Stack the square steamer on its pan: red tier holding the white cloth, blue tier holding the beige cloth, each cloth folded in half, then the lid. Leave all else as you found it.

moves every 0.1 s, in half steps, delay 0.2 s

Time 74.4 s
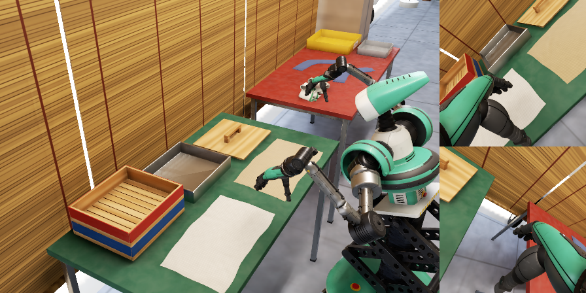C531 R620731764501600500426501567096t515488623i521606624m504606625r487607622l472604602e710727755 L546735569499600500573501432096t515512623i521394624m504394625r487393622l472396602e619744530

hold
R501492498 L501494498
R502478499e493496496 L502482499e484502504
R505462497501500502500e490486491 L502466499501500502500e478496506
R503450497e491474487 L502454499e478482506
R503446497e487468486 L505448497e476474506
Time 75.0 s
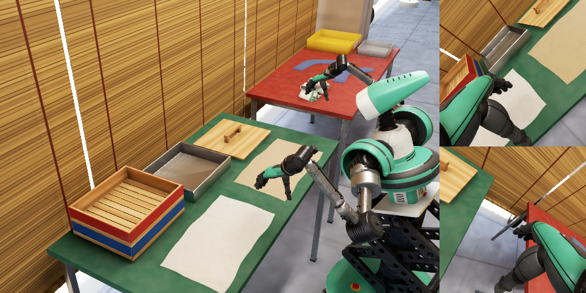C531 R620726763500600500426500567096t515488623i521606624m504606625r487607622l472604602e709725754 L546731569499600501573502432096t515512623i521394624m504394625r487393622l472396602e616744531

R502452499e492466485 L502450499e480468505
R499458502e496464484 L500456500e489466503
R499456502e498460485 L499456502500500500500e492462500
R500460500e500462485 L500460500e496464501
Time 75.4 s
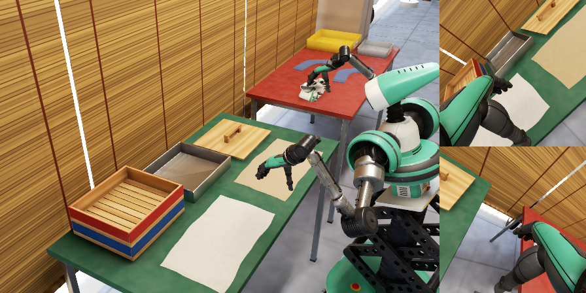C531 R620715763500600500426500567096t515488623i521606624m504606625r487607622l472604602e707717751 L547720569498600501574502432096t515512623i521394624m504394625r487393622l472396602e612738532

R500462500e500464485 L500460500e496464501
R500462500e500462485 L499460502e496462501
R500464500e500464485 L499462502e496464501
R499464502e496466484 L499460502e493466504
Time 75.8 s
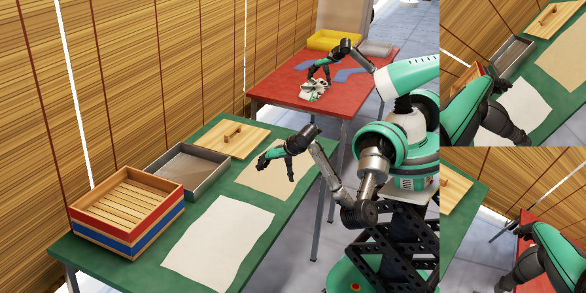C531 R620706763500600500426500567096t515488623i521606624m504606625r487607622l472604602e707709748 L547711569499600501574502432096t515512623i521394624m504394625r487393622l472396602e611729532

R498462501e494466484 L499460502e492464506
R498466501e494466484 L498464501e494466507
R499476502499500498500e496472484 L498472501498500499500e496472507
R498490501e493488488 L499484502e493486510
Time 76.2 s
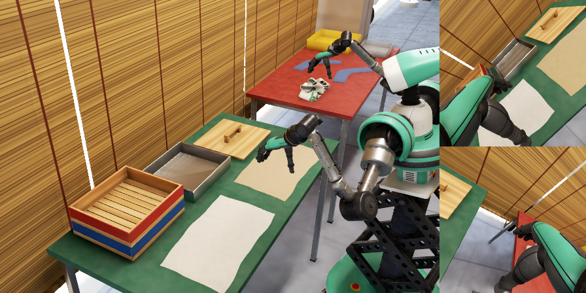C531 R620698763500600500426500567096t515488623i521606624m504606625r487607622l472604602e706701745 L547703569499600501574502432096t515512623i521394624m504394625r487393622l472396602e609722533

R498500501e491504493 L499496502e493500510
Le494506507
hold
L500496500500500500500
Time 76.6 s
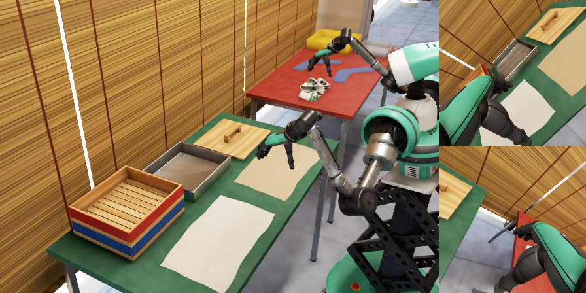C531 R620697764501600499426501567096t515488623i521606624m504606625r487607622l472604602e705701743 L546701569499600500574501432096t515512623i521394624m504394625r487393622l472396602e608721535

hold
hold
Li498500500m500512501r500507501l500501501
Li496500500m500543488r500533498l501518507
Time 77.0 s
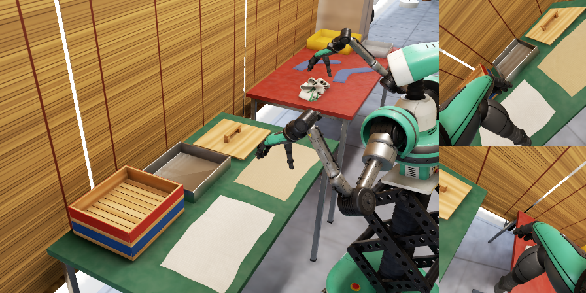C531 R620697764501600500426501567096t515488623i521606624m504606625r487607622l472604602e704700743 L546701569499600500574501432096t515512623i521394624m504394625r487393622l472396602e608721535

Li495500500m501558464r502561474l505549500
Lm502544455r502555453l507562474
Li498500500m502520466r504530452l505543454
Lm501505485r502507473l503515459
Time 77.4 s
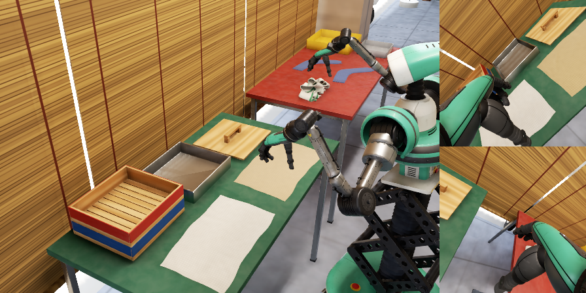C531 R620697764501600500426501567096t515488623i521606624m504606625r487607622l472604602e704700743 L546701569499600500574501432074t515512623i516395624m505452593r489453597l475446602e608721535

Lm501502493r500501492l500501480
Lm500500495r500500494l501500494
Rm500499500 Ll501500498
Ri498500500m500488501r500494501l500499500 Lr500500498
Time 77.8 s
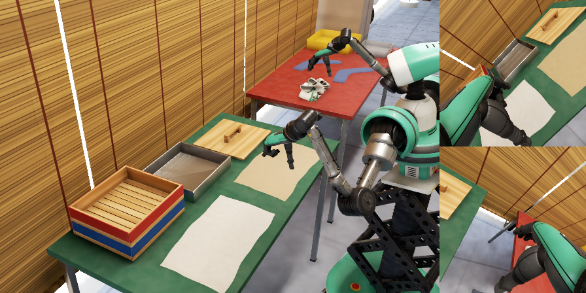C531 R620697764501600500426501567096t515488623i521606624m504606625r487607622l472604602e704700743 L546701569499600500574501432072t515512623i515395624m506457576r490460570l478461561e608721535

Ri496500500m500457488r500467498l502482507 Lr500500499
Ri495500500m502442464r502438474l505451500
Rm502456455r502445453l507438474
Ri498500500m502480466r503470452l505457455
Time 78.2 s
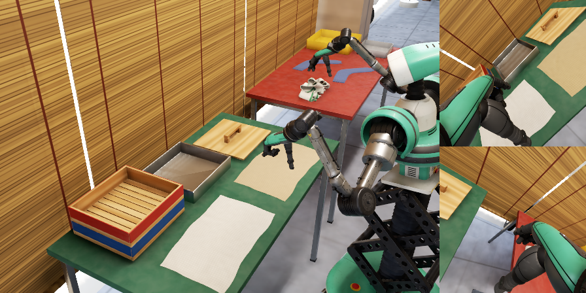C531 R620697764501600500426501567076t515488623i517605624m505553602r487555609l474568608e704700743 L546701569499600500574501432072t515512623i515395624m506456574r490460566l479461560e608721535

Rm501495485l503484459
Rm500498493l500499479
Rm500500495l501500496
R496502499502498501500t500505501i500495501r500500496l500501498 Lt500495501i500504501
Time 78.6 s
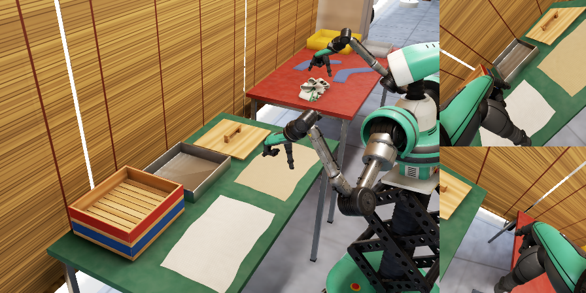C531 R620697764501600500426501567071t515488623i516605624m506543578r490540570l478539562e704700743 L546701569499600500574501432072t515512623i515395624m506456574r490460566l479461560e608721535

R490504493504492499500t500510501i500490501 Lt500490501i500510501
R477508485509484498500t500512501i500489501 Lt500488501i500511501
R467512478513476497500t500513500i500488500 Lt500487500i500513500
R459518474517472498500t500512500i500487500 Lt500488500i500513500
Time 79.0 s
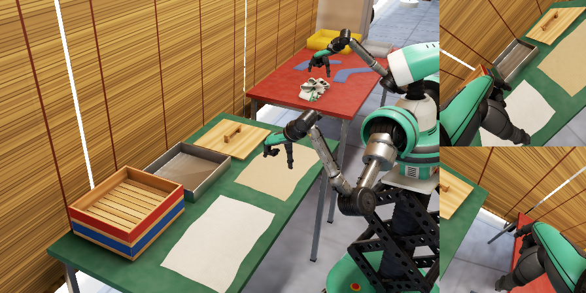C531 R617698762501600503422499563057t515497624i516596625m506544574r490540567l478539560e703701743 L546701569499600500574501432058t515503624i516404625m506456574r490460566l479461560e608721535

R456520473519468499500t500513500i500487500 Lt500487500i500513500
R454520473517468498500t500514500i500487500 Lt500486500i500513500
R454520471517468498500t500512500i500488500 Lt500488500i500512500
R456520471519468499500t500510500i500495500 Lt500490500i500505500
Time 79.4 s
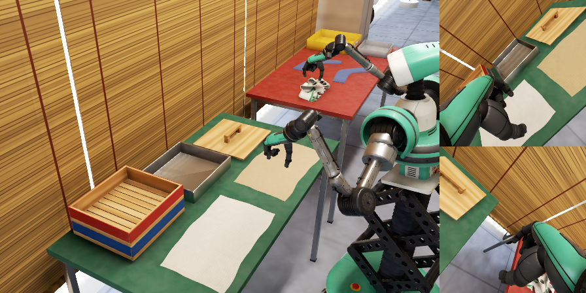C531 R608702757501599516410494543034t515513624i516580625m506544574r490540566l478539560e700703741 L546701569499600500574501432034t515487624i516420625m506456574r490460566l479461560e608721535

R456520471519466499500t500501500i500496500 Lt500499500i500504500
R456518473517468498500t500502500 Lt500498500
R454520473517468498500i500497500 Li500503500
R456520473519468499500t501515497i501485497m500500498r500501498l501500498 Lt501485497i501515497m500500498r500500498l500500498
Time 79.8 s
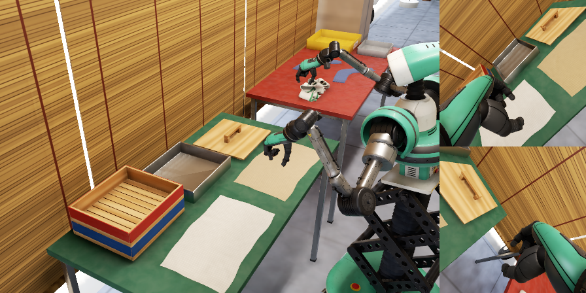C531 R598706751497596529402491518023t515520624i516573625m506543574r490540566l478539560e696704740 L546701569499600500574501432023t515480624i516427625m506456574r490460566l479461560e608721535

R456520471519468499500t500501500i499500500m501500500r500501500l501500500 Lt500499500i499500500m500501500r500499500l500500499
R458518472517468498500t500499500i499503500m500500501 Li499497500m500500501r500500501l500500501
R456520473518468497500i499507501m500500501r500500501 Lt499506501i499493501m500500501r500500501l500500501
R456520473519468497500
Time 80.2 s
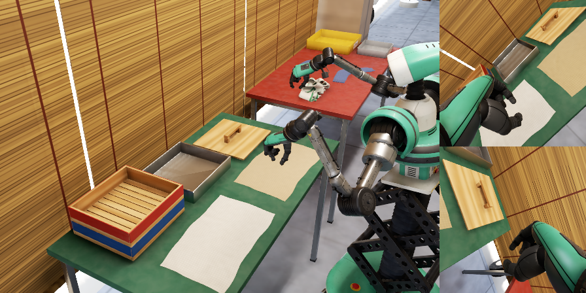C531 R587711746490591540401492493016t515525624i515569625m507543574r490541566l479540559e691706737 L546701569499600500574501432017t515475624i515431625m506457574r490460566l479461559e608721535

R456520473519466499500
R457520474517466498500
R457520474517468498500
R457520474519468499500
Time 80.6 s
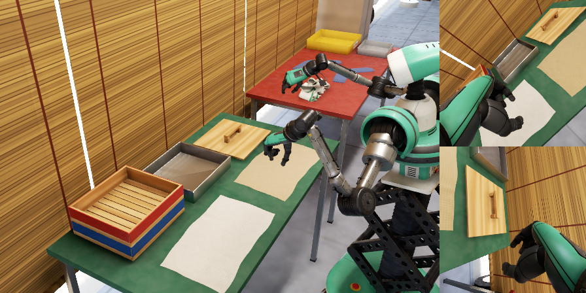C531 R576716740479584550407498465019t515523624i515571625m506543574r490540566l479540560e686706735 L546701569499600500574501432020t515477624i515429625m506457574r490460566l478461560e608721535

R457520474519468499500
R457520474517468498500
R459520474515470498500
R466516480515474500500
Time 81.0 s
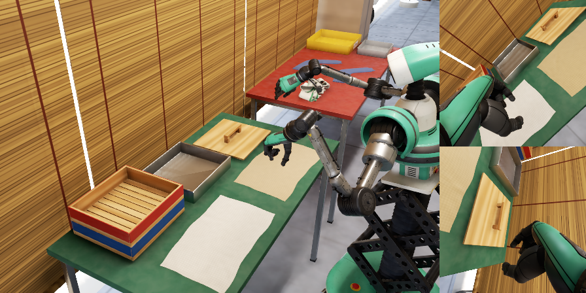C531 R567719735469578554416505446019t515523624i515571625m506543574r490540566l479540560e680706731 L546701569499600500574501432020t515477624i515429625m506457574r490460566l478461560e608720535

R475512485510480501500
R484506489506486500500
hold
hold
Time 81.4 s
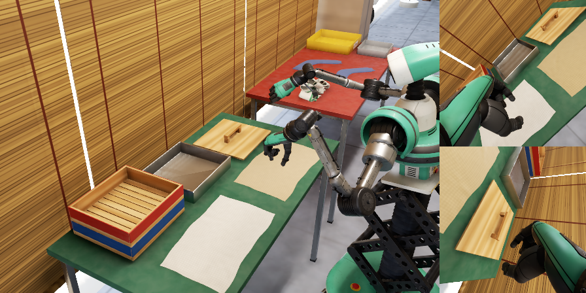C531 R561722732461574555426510434019t515523624i515571625m506543574r490540566l479540560e676706728 L546701569499600500574501432020t515477624i515429625m506457574r490460566l478461560e608721535

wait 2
R500500500
L499502502500502500500
L493508502502504501500
L486516506504508501500e495512511
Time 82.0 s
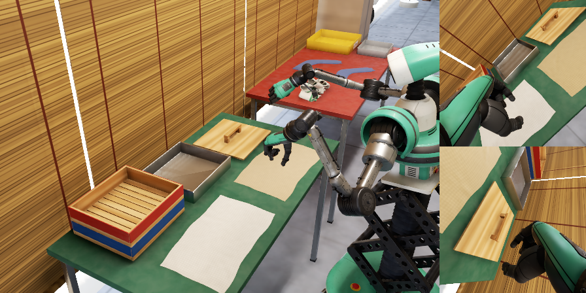C531 R561722731461574555426510434019t515523624i515571625m506543574r490540566l479540560e676706728 L546701570499600500573501432020t515477624i515429625m506457574r490460566l478461560e608721535

L476524512504514501500e488518520
L467534520505518504500e487522525
L460544531507524506500e486528529
L453550541506528508500e479530538
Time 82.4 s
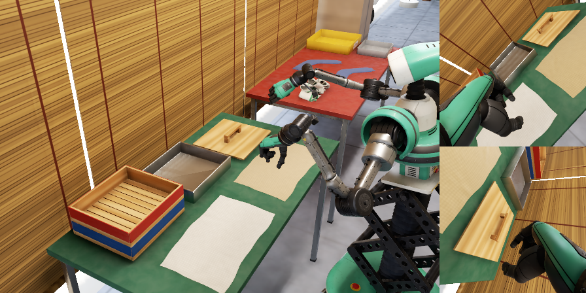C531 R561722731461574555426510434019t515523624i515571625m506543574r490540566l479540560e676706728 L541706572498600503566504425020t515477624i515429625m506457574r490460566l478461560e606724538

L449556556506532510500e475532545
L445558572506538514500e472530555
L444558590508542517500e468530562
L445552609507544521500e464524569
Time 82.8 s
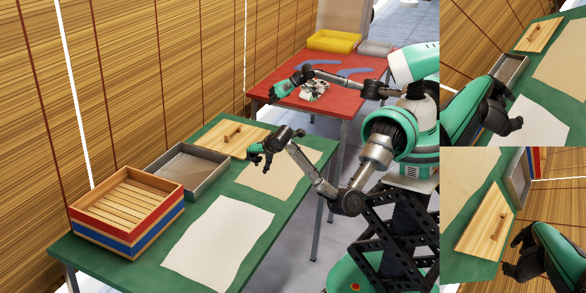C531 R561722731461574555426510434019t515523624i515571625m506543574r490540566l479540560e676706728 L530719584493599509546511412020t515477624i515429625m506457574r490460566l478461560e601730548

L449548625506546524500e463520575
L453538639502548530500e461510581
L461526649501548534500e462502583
L467512655500548537500e462494583
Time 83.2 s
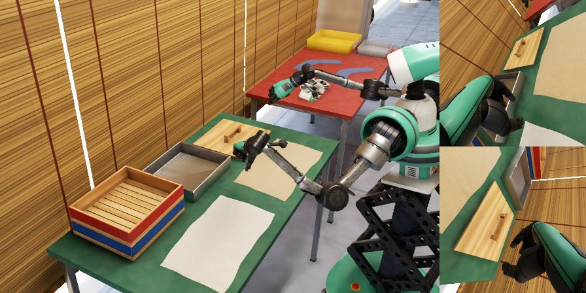C531 R561722731461574555426510434019t515523624i515571625m506543574r490540566l479540560e676706728 L517730615479596517506518402020t515478624i515429625m506457574r490460566l478461560e592733564

L476502653499548539500e465486580
L484494649498546539500
L491484639495542540500
L497478624495538540500
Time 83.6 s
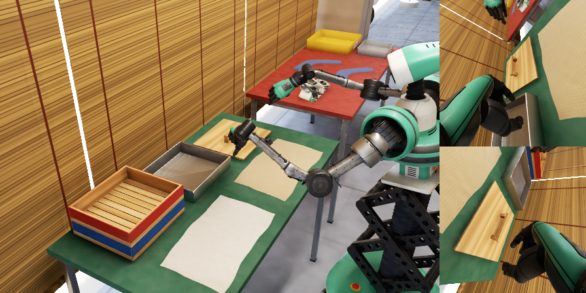C531 R561722731461574555426510434019t515523624i515571625m506543574r490540566l479540560e676706728 L511730644464590524471514405020t515478624i515429625m506457574r490460566l478461560e584730581

L499474608496534538500e481472553
L500474589495528532500e484470541
L501476571494522528500e488474534
L502480552496516522500e493482525
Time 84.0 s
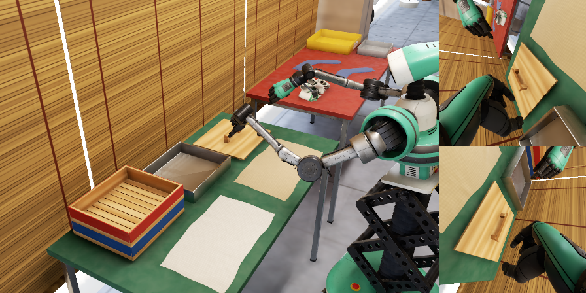C531 R561722731461574555426510434019t515523624i515571625m506543574r490540566l479540560e676706728 L510725668448579531446498416020t515478624i515429625m506457574r490460566l478461560e580723594

L504486532498512514500
L502492515500506506500
L501496504501502502500
hold
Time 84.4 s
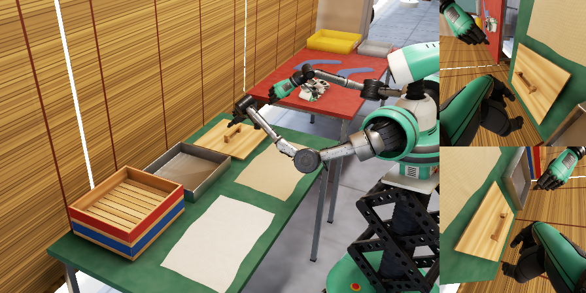C531 R561722731461574555426510434019t515523624i515571625m506543574r490540566l479540560e676706728 L510722676442574534440490421020t515478624i515429625m506457574r490460566l478461560e579720598

hold
hold
B501503501
B502510502
B503517503
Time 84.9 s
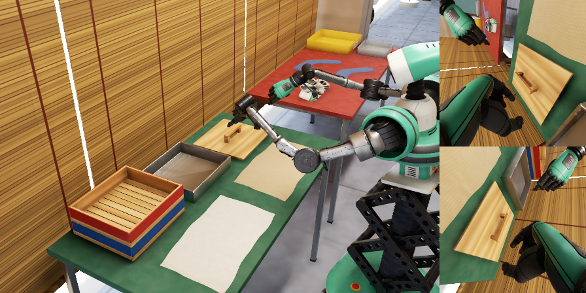C531 R561722731461574555426510433019t515523624i515571625m506543574r490540566l479540560e675706728 L510722676442573535440490421020t515478624i515429625m506457574r490460566l478461560e578720597

B504524505
B505532507
B506539508
B507544509
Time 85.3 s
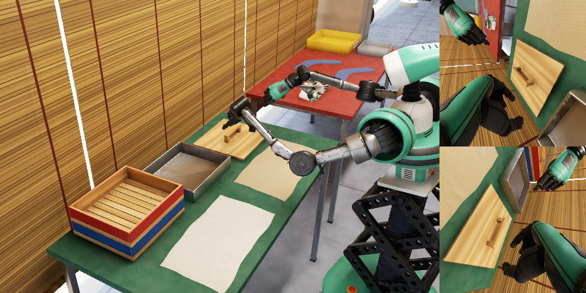C531 R551722723460574554427510432019t515523624i515571625m506543574r490540566l479540560e666706721 L501722667441574534441489420020t515478624i515429625m506457574r490460566l478461560e571720589

B508550510
B509555511
B510560512
B511564513
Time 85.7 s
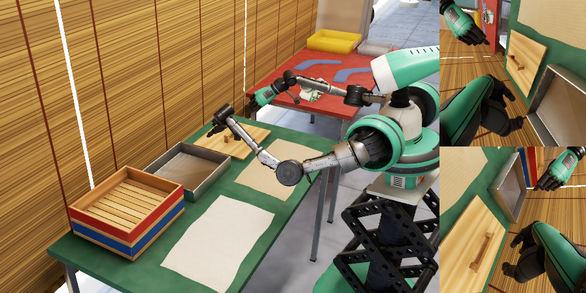C531 R531722705458574553429510430019t515523624i515571625m506543574r490540566l479540560e646706707 L483722648440574532443490418020t515478624i515429625m506457574r490460566l478461560e555720572

B511567514
B511569515
B511570515
B511570514
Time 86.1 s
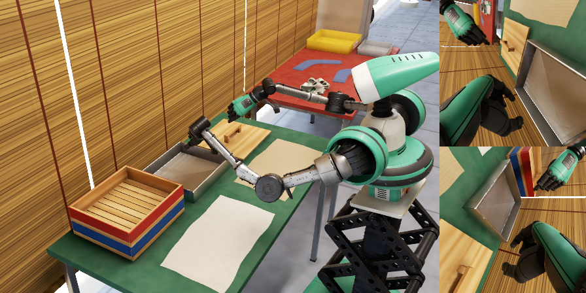C531 R505722680456574551432510427019t515523624i515571625m506543574r490540566l479540560e619706687 L459722620439574530447490416020t515478624i515429625m506457574r490460566l478461560e534720548

B511570514
B512570514
B511568514
B510565513
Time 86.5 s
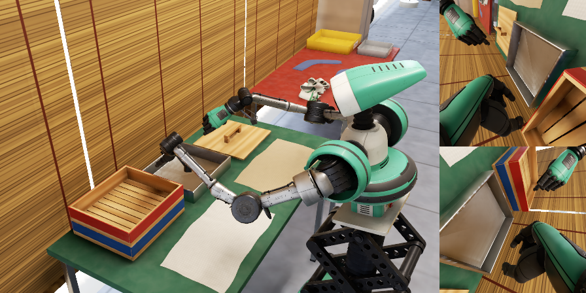C531 R475722649454574549436510424019t515523624i515571625m506543574r490540566l479540560e593706664 L432722587438574527451490414020t515478624i515429625m506457574r490460566l478461560e513720522

B510561513
B510557512
B509552511
B508547509
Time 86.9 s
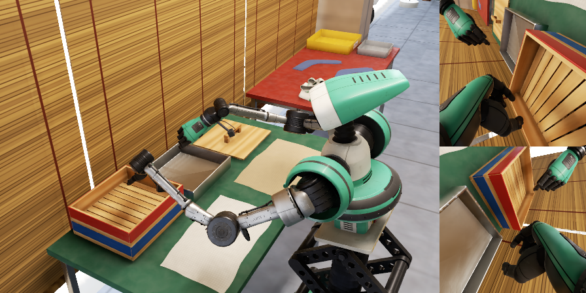C531 R453722624452574547439510422019t515523624i515571625m506543574r490540566l479540560e570706643 L413722561437574525454490412020t515478624i515429625m506457574r490460566l478461560e496720498

B507540508
B505534507
B504527506
B503520504
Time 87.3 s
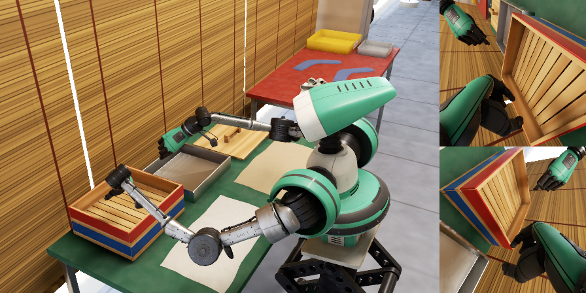C531 R441722609451574546440510420019t515523624i515571625m506543574r490540566l479540560e555706629 L402722545436574523456490411020t515478624i515429625m506457574r490460566l478461560e485720482

B502512503
hold
hold
hold
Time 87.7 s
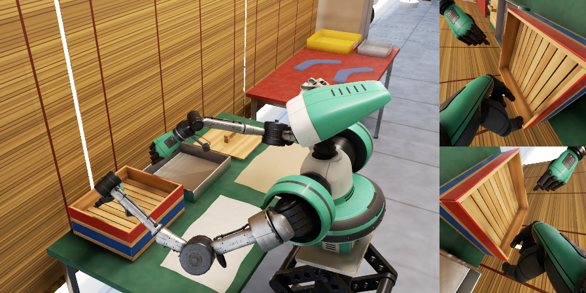C531 R437722603451574546441511420019t515523624i515571625m506543574r490540566l479540560e550706624 L398722539436574523457490410020t515478624i515429625m506457574r490460566l478461560e482720476

hold
hold
R489514495 L491514493
R481530493500498500500 L486530490500498500500
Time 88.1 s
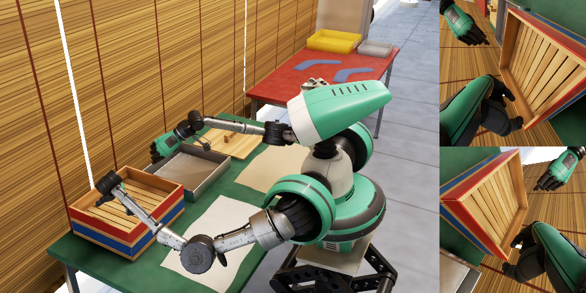C531 R437722604451574546441510420019t515523624i515571625m506543574r490540566l479540560e550706624 L398722539436574522457490410020t515478624i515429625m506457574r490460566l478461560e482720476

R475548491500496500500 L481548486500496500500
R474560489 L479558486
R484562491502498501500 L486560490500498500500
R495554496t500502500i500499500 L497556497t500497500i500501500
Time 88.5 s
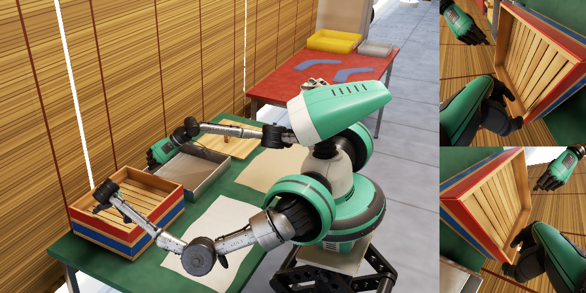C531 R432732602450574545442510419019t515523624i515571625m506543574r490540566l479540560e548709620 L394732537436574521458490410020t515478624i515429625m506457574r490460566l478461560e483723476

R500546500t500504500i500497500 L502546499t500495500i500503500
R502536501 L502534501
R502520501i500497500 L500520500i500503500
R500506500t500503500i500497500 Lt500497500i500503500
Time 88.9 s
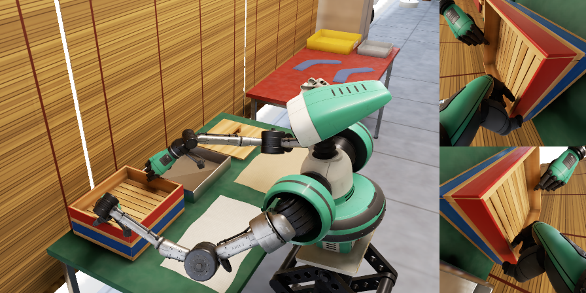C531 R431742601450574545443511419015t515526624i515569625m506543574r490540566l479540560e548713618 L394742536436574521459490409015t515473624i515431625m506457574r490460566l478461560e485726475

Rt501515496i502485496m500500498r500500498l500500498 Lt501485496i502514496m500500498r500500498l501500498
Rt500499500i499500500m500501500r500500499l500499500 Lt500501500i499500500m500499500r500500499l501500500
Rt500511497i501489497m500500499r500500498l500500499 Lt501490497i501509498m500500499r500500498l500500499
Rt499492502i499506502m500500501r500500501l500500501 Lt500506501i499494502m500500501r500500501l500500501
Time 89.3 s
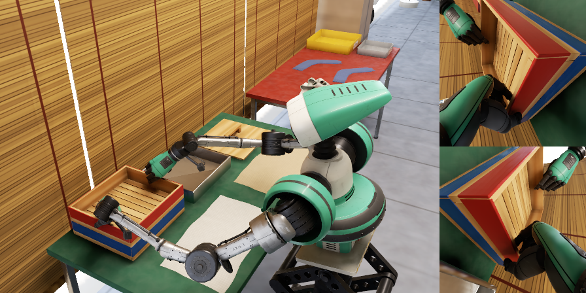C531 R431743601449573545443511419002t516535622i516561623m506543573r490540565l479539559e548714618 L394743536436574521459490409005t515468623i516440623m506457573r490460565l479461559e485727475

R501498502m500500501 L503498503m500500501
Ri499507502 L503496503t500507502
R502498501t500497501 Lt500503501
Ri500501500 Lt500500501
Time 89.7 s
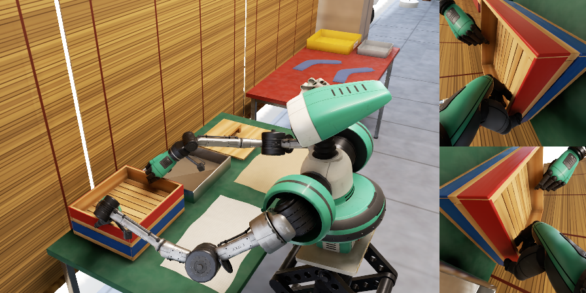C531 R431743602449574545443511419012t515528624i515566625m506544574r490540566l478539560e548714618 L394743536436574521459490409013t515473624i516435625m506456574r490460566l479461559e485727475

Lt500499499
hold
Rt500506500i500495500 Lt500493499i500503500
Lt500496500
Ri500495500 Li500504500
Rt500505500i500495500 Lt500502500i500504500
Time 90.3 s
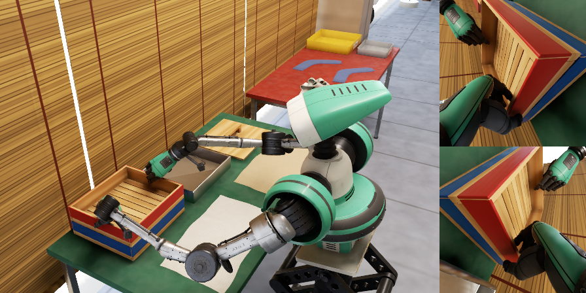C531 R431743602449574545443511419009t515530625i515564626m506544574r490540566l478539560e549714618 L394743536436574521459490409010t515470624i516435625m506456574r490460566l479461559e485727475

Rt500505500i500495500 Li500504500
Rt500505500i500499500 Li500504500
Rt500505500 Li500504500
Rt500505500 Li500504500
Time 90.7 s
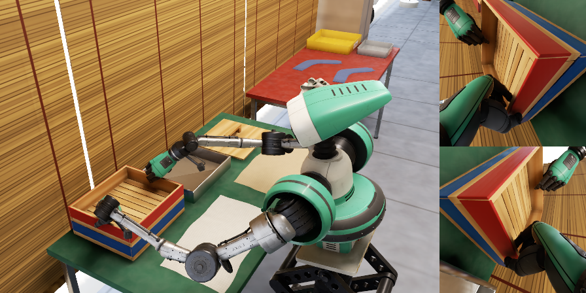C531 R431743601449574545443511419001t515536625i515560626m506544574r490540566l478539560e549714618 L394743536436574521459490409008t515471624i516440625m506456574r490460566l479461559e485727475

Rt501507497i502489497 Li501504500
Rt503522490i505474489m500500497r500500497l501500498 Li501505500
Rt505534481i508462479 Li501505500
Rt505538478i509460476m500500497r500500497l501500497 Lt500496500i500504499
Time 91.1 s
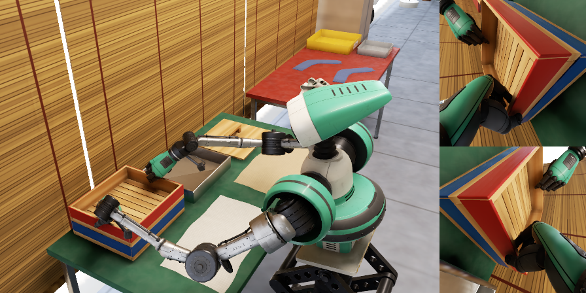C531 R431743602449574545443511419000t515539624i516560626m506544574r490540566l478539560e549714618 L394743536436574521459490409006t515472624i516445625m506456574r490460566l479461559e485727475

R502498501m500500497r500500497l501500497 Lt501483495i502515493m500500498r500500498l500500498
Ri508462477m500500497r500500497 Lt503470488i505527484m500500497r500500497
Rm500500497r500500497l500500498 Lt505461481i508535476m500500497l501500497
Rm500500497r500500497l500500498 Lt505463481m500500497r500500497
